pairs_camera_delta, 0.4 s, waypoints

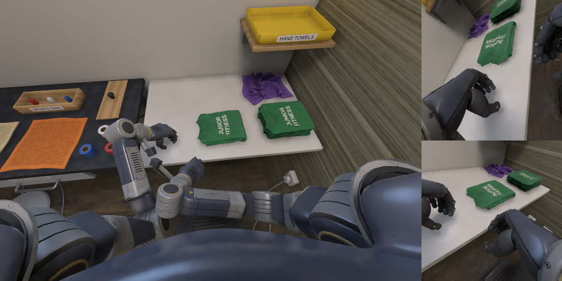R -96 108 631, -31 14 94, 75 -57 33, 30, tips 15 24 125, 21 70 125, 4 69 125, -12 70 122, -27 72 109. L -189 15 684, 0 50 87, -70 62 -36, 31, tips 15 -24 124, 21 -69 125, 4 -70 125, -13 -70 121, -28 -73 110. Base. Head -6 60. Camera 1464, 0 -50 -87

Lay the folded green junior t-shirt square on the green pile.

R: position x=+0 y=-23 z=-40 rotation rx=+0.0 ry=+0.0 rz=-0.1 thumb thumb_x=+0 thumb_y=+0 thumb_z=+0 index index_x=+0 index_y=+0 index_z=+0 middle middle_x=+0 middle_y=+1 middle_z=+0 ring ring_x=+0 ring_y=+0 ring_z=+0 little little_x=+0 little_y=+0 little_z=+0 | L: position x=+0 y=-23 z=-39 grip=-1 thumb thumb_x=+0 thumb_y=-1 thumb_z=+0 index index_x=+0 index_y=+0 index_z=+0 ring ring_x=+0 ring_y=+0 ring_z=+0 little little_x=+0 little_y=-1 little_z=+0 | base forward=+0 left=+0 turn_left=+0.0
